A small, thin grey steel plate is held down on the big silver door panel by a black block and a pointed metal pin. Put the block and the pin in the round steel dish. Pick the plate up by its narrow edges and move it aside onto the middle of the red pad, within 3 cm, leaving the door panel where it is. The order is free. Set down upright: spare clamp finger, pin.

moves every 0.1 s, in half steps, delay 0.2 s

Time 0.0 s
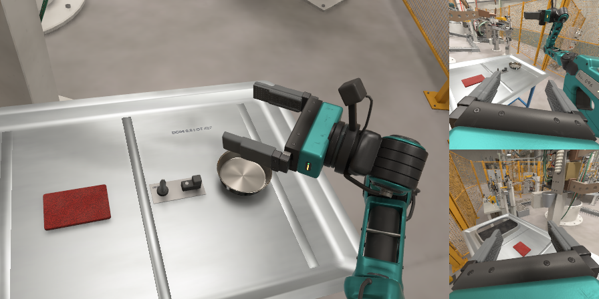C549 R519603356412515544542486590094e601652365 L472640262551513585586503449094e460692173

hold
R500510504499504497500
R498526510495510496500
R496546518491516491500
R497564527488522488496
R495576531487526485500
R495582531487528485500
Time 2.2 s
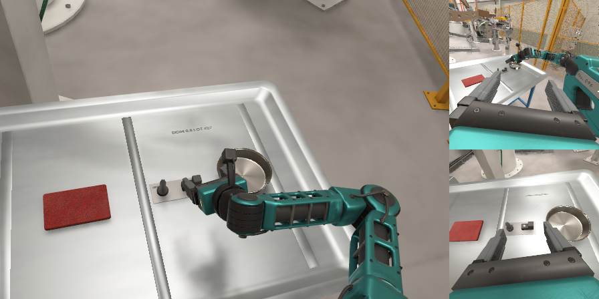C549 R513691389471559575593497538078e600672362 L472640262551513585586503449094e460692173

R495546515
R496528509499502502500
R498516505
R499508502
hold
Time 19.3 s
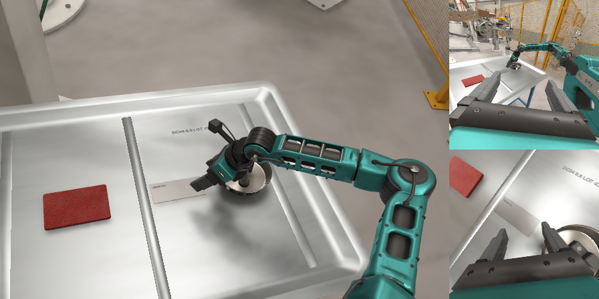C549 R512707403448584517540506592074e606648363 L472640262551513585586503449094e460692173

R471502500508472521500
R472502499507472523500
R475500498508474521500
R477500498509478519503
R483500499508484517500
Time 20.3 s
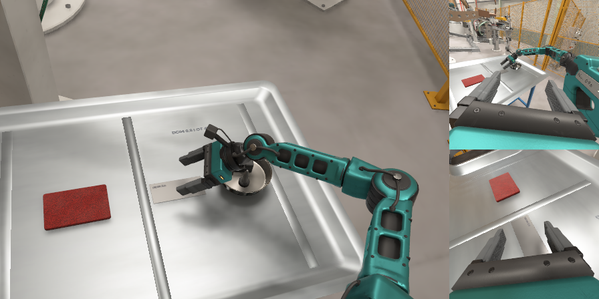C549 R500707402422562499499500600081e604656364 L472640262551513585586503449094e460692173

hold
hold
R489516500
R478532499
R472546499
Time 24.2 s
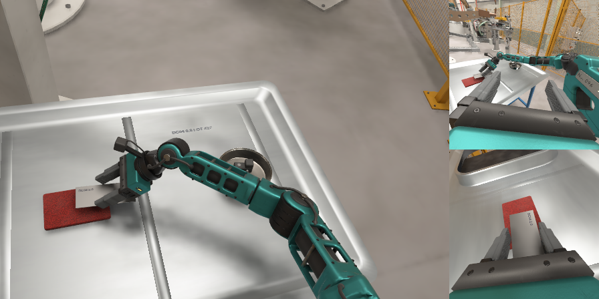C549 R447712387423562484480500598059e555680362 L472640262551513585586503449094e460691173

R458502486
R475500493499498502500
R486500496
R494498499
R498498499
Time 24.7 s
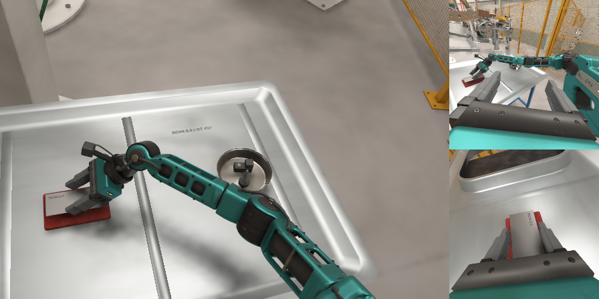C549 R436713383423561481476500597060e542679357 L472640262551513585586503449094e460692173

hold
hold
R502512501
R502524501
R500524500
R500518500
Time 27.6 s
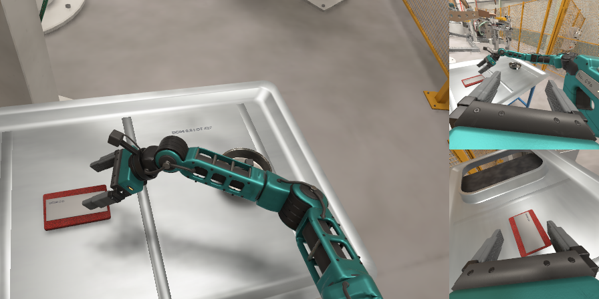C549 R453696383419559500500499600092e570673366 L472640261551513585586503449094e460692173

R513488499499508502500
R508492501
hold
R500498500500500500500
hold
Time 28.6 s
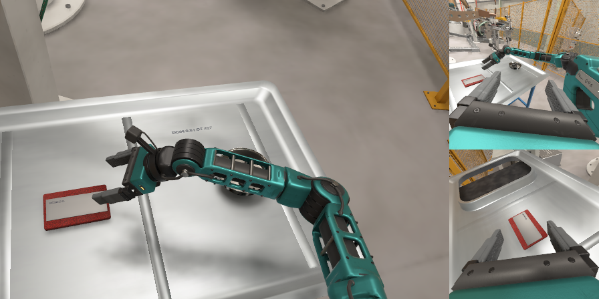C549 R458691383418557508509500600092e575671367 L472640262551513585586503449094e460692173

hold
hold
hold
hold
hold
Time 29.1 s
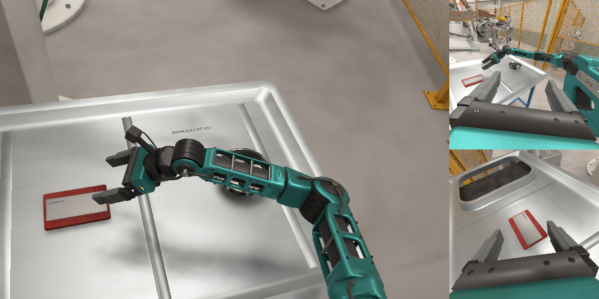C549 R458691383418557508509500600092e575671367 L472640262551513585586503449094e460692173

done
